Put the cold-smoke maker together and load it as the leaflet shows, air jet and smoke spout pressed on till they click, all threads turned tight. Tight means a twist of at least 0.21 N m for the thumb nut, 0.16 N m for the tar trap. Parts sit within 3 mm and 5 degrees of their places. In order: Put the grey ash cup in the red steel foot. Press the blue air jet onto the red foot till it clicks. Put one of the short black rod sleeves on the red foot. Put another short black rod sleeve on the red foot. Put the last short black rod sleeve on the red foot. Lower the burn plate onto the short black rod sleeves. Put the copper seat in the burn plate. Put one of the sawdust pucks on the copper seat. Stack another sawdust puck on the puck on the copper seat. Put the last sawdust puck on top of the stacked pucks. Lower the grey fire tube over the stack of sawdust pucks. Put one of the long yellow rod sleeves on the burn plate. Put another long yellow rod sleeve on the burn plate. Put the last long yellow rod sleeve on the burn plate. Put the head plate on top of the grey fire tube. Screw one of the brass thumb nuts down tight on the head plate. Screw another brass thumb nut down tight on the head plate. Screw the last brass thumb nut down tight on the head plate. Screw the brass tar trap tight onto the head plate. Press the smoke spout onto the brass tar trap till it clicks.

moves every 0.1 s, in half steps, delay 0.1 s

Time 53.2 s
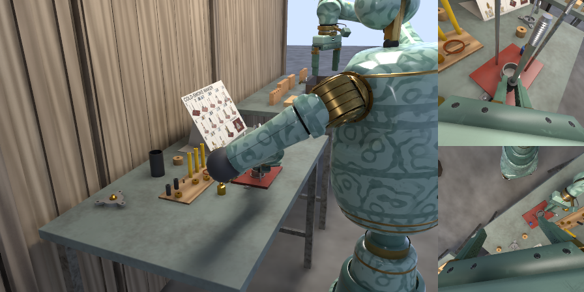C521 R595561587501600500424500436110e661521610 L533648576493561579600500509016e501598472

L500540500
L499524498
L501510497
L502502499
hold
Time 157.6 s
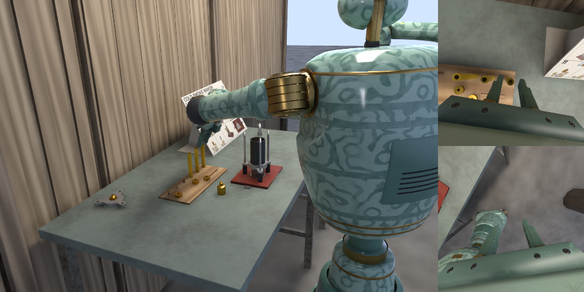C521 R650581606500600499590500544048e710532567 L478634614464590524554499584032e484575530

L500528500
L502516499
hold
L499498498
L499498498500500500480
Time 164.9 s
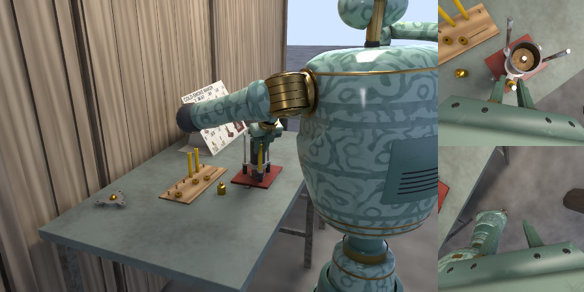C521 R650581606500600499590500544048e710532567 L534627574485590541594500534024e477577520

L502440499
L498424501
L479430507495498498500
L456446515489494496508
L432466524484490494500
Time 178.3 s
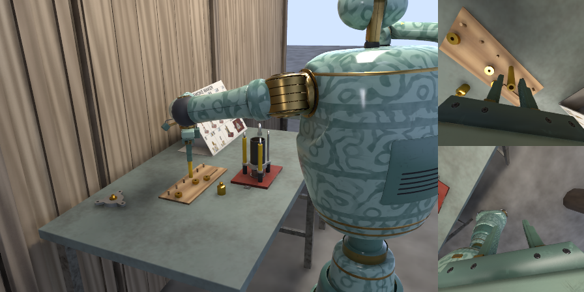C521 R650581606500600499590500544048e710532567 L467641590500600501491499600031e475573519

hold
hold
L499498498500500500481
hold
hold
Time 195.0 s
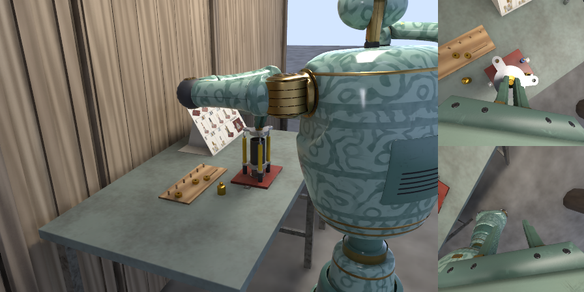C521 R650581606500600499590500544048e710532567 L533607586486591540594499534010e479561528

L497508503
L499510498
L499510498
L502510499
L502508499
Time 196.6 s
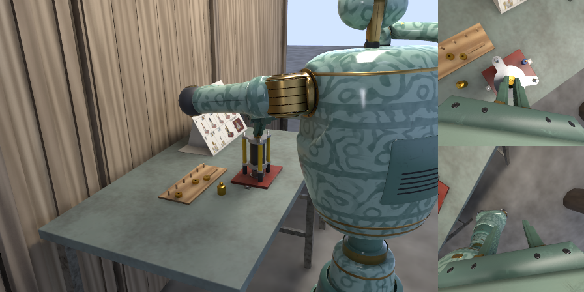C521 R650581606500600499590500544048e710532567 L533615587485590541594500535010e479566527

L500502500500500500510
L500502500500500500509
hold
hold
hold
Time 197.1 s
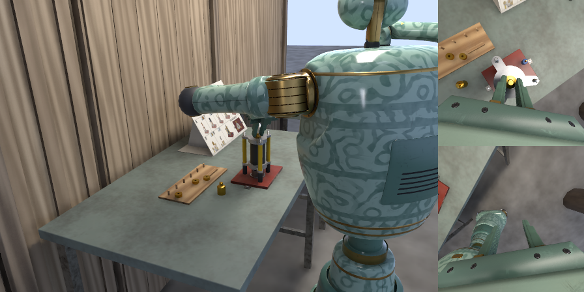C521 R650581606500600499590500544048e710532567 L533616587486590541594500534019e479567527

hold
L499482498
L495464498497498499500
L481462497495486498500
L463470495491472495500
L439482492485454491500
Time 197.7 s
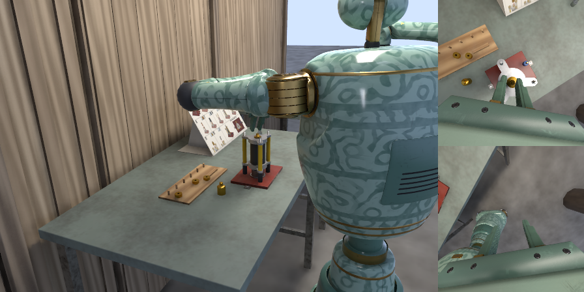C521 R650581606500600499590500544048e710532567 L529609587483592535590499545019e478560526

L423496488482442488522
L417522486483438486500
L422546486484438483500
L429568488486442482500
L435580492489448485500
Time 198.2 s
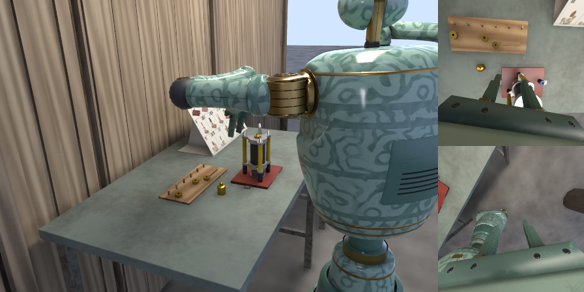C521 R650581606500600499590500544048e710532567 L508617583485598510551499586041e473560519

L442588493494454485500
L449590494496458486500
L452590495496460486500
L457584497499464487500
L468566497500474491500
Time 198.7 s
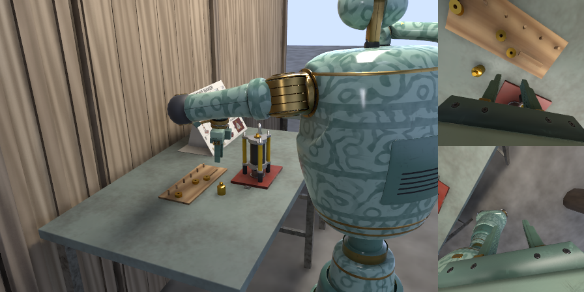C521 R650581606500600499590500544048e710532567 L493642582497600501512499599041e472572514

L481542497500484496500
L491520500501492497500
hold
hold
hold
L491506500
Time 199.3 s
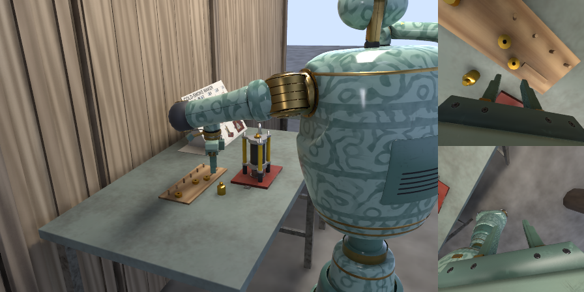C521 R650581606500600499590500544048e710532567 L490648582500600501504499600041e472574513

L478516501
L470526500
L468534501
L478532501
L489524500
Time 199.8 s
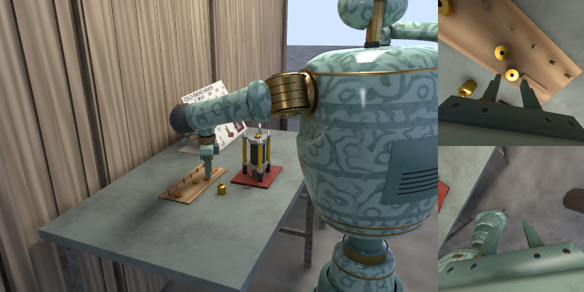C521 R650581606500600499590500544048e710532567 L484654582500600501505499600041e473577513

L497514499
hold
L499504498500500500460
hold
hold
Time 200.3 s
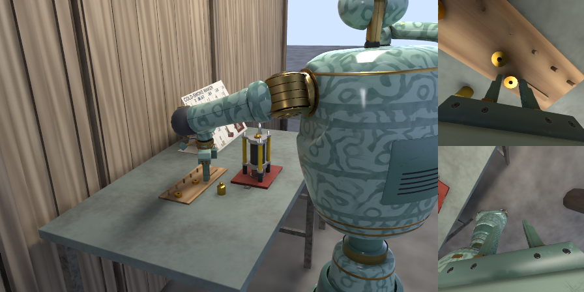C521 R650581606500600499590500544048e710532567 L483657583500600502504498600025e474578513

hold
hold
hold
L501488497
L503470497
L516450497
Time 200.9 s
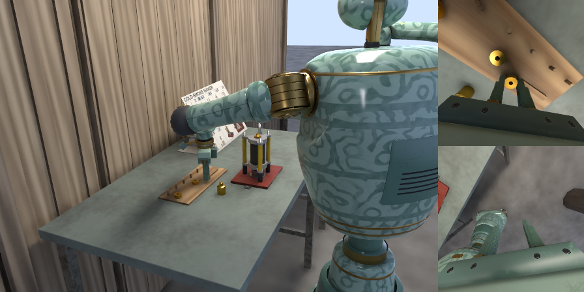C521 R650581606500600499590500544048e710532567 L483654582500600501504499600025e473577513

L534438494500502500500
L552430490500504500500
L566428486497504499500
L572428485497506499500
L573428487
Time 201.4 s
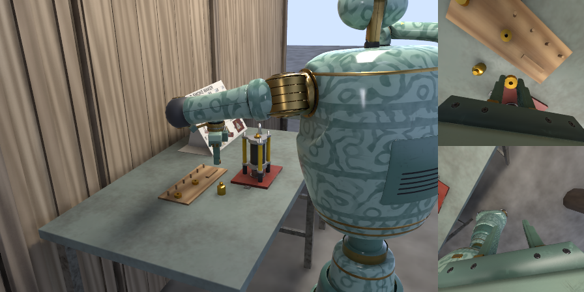C521 R650581606500600499590500544048e710532567 L498636580500600501508499600025e471569512

L575426486500504500500
L574428485500506500500
L574428485499506498500
L575428486499506498500
L575430486497506499500
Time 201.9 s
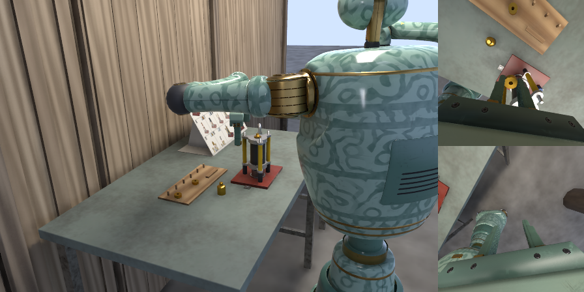C521 R650581606500600499590500544048e710532567 L518616576500600502513498599025e472560519

L576434484497504499500
L568448485500504500500
L556464488500504500500
L544484491499504498500
L536504493
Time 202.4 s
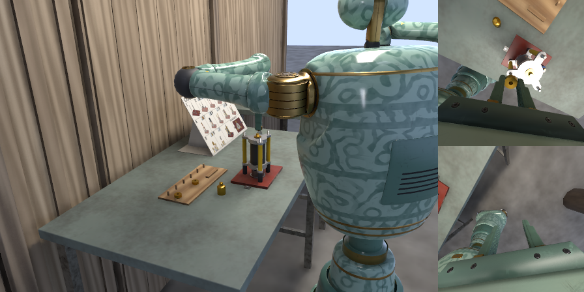C521 R650581606500600499590500544048e710532567 L535604573500600501517499599025e478551527

L524520496
L512526497
L504518498
hold
hold
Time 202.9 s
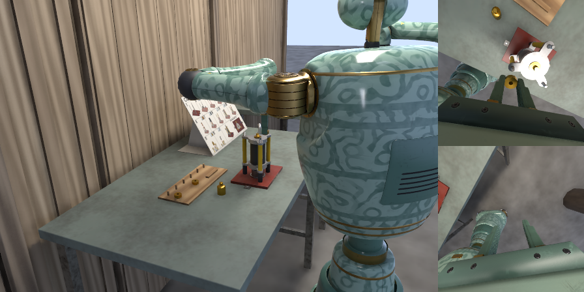C521 R650581606500600499590500544048e710532567 L538609572501600501517499599025e479554529

hold
L492500501
L484502503
L481504502
L483504501
L489506500
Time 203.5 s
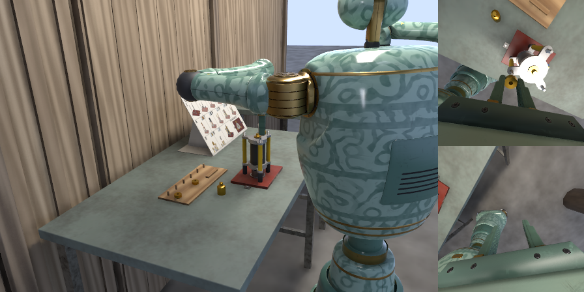C521 R650581606500600499590500544048e710532567 L535609573501600501517499599025e478555527

L497510499
L500512500
L500510500
L502510499
L501510497
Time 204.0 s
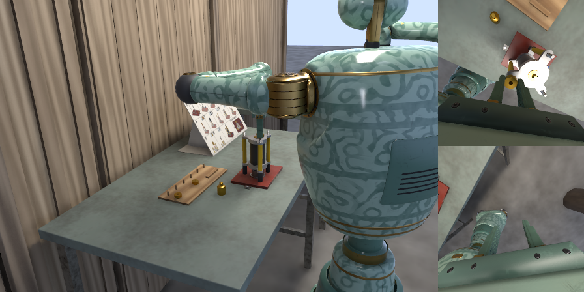C521 R650581606500600499590500544048e710532567 L534612573501600501517499599025e478557527

hold
hold
hold
L499504498
L501510497
L501512497
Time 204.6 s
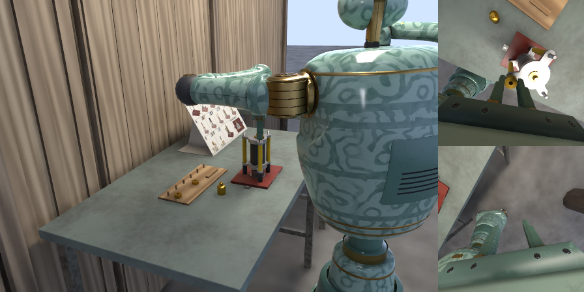C521 R650581606500600499590500544048e710532567 L534614573501600501517499599025e477558527

L501510497498508501500
L501506497498544501500
L501504497500580500500
L501504497500596500500
L501504497500602500500
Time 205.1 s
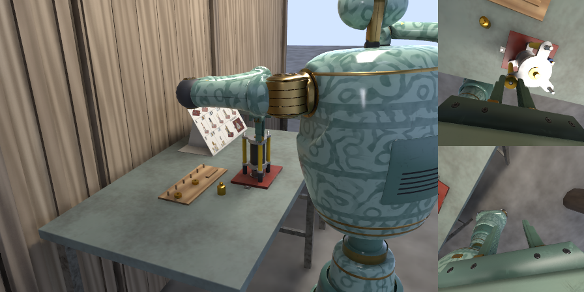C521 R650581606500600499590500544048e710532567 L534615573501600501555499584025e478562527

L501504497500602500500
L500504496500600500500
L500504496500600500500
L500504496500600500500
L500504496500600500500
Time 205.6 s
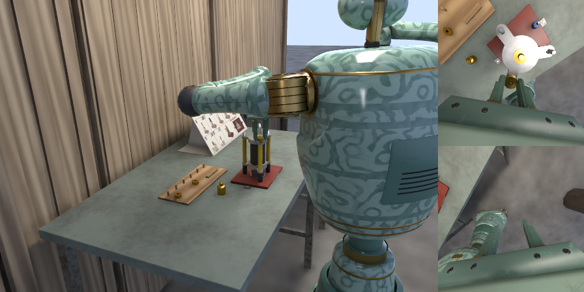C521 R650581606500600499590500544048e710532567 L534615573501600501600499504025e479568526

L500504496500602500500
L500504496500600500500
L498504496500600500500
L498504496500602500500
L498504496500602500500
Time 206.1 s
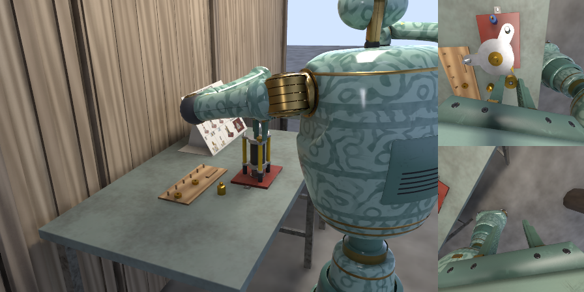C521 R650581606500600499590500544048e710532567 L535615573501600501560500420025e480575526

L498504496500600500500e512534497
L499502498500592500500
L499502498500558500500
hold
hold
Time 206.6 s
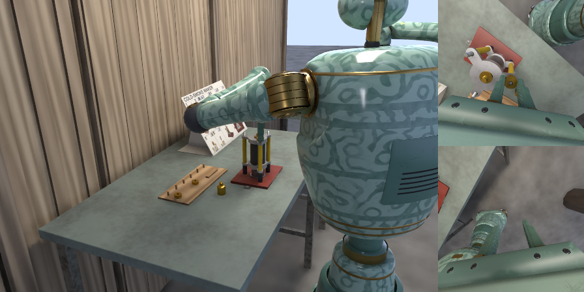C521 R650581606500600499590500544048e710532567 L535615573501600500492500400025e482580526

hold
L497504499500500500510
hold
hold
hold
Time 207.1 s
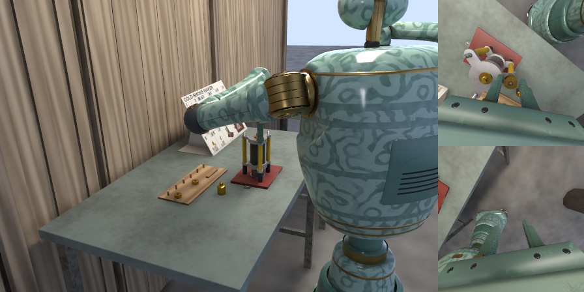C521 R650581606500600499590500544048e710532567 L534616573501600500492500400035e482580525

L502498499500476500500
L501498497500434500500
L499498498500406500500
L500498500500398500500
L500498500500396500500
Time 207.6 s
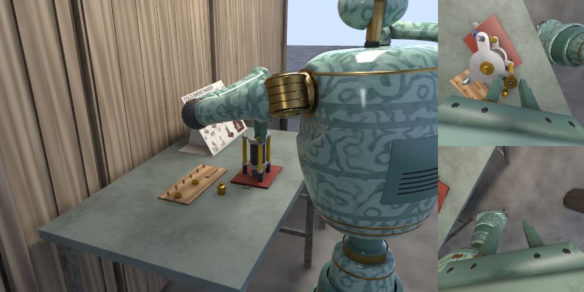C521 R650581606500600499590500544048e710532567 L534616573501600500543500410035e481576525

L499498498500396500500e494478501
L499500498500396500500
L499500498500396500500
L500498500500396500500
L500498500500394500500
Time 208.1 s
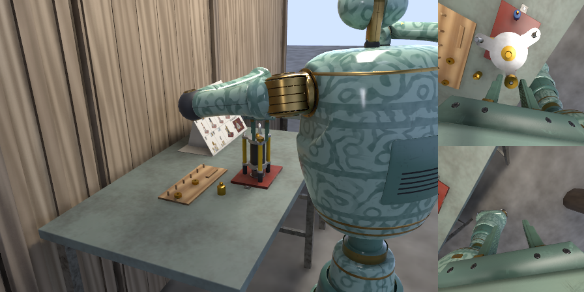C521 R650581606500600499590500544048e710532567 L534616573501600501600499498035e479568526

L499498498500396500500
L499498498500398500500
L500500500500396500500
L500500500500396500500
L502498499499396498500
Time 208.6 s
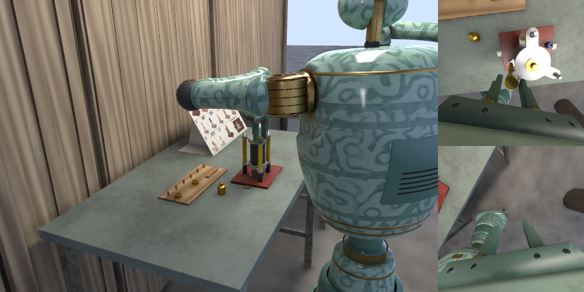C521 R650581606500600499590500544048e710532567 L534616573500600501564499577035e478562527

L501498497499396498500
L499498498498396501500
L499498498498396501500
L500498500500396500500
L500498500500396500500
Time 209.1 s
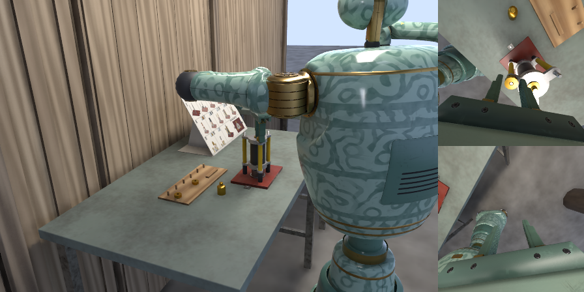C521 R650581606500600499590500544048e710532567 L534616573500600501470499595035e478555527

L502498499500396500500
L499500498500396500500
L499500498500398500500
L499498498500396500500e503484501
L500498500500396500500
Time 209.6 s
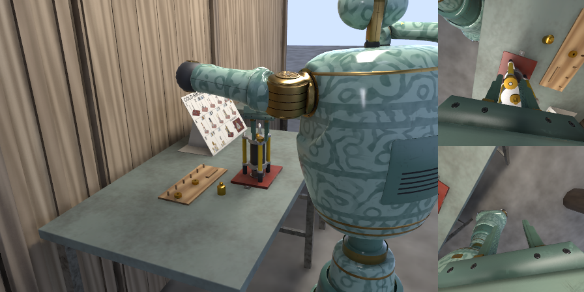C521 R650581606500600499590500544048e710532567 L534616573500600501403500526035e479548528

L500500500500396500500
L502498499500396500500
L501498497499396498500
L499498498499420498500
L500498500500464500500
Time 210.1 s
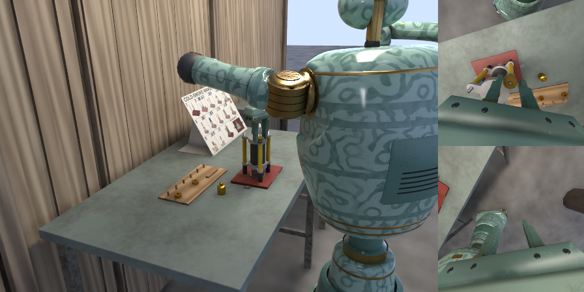C521 R650581606500600499590500544048e710532567 L534616573501600500425501434035e480542528

hold
L500500500500500500500
L499500498500500500465
hold
hold
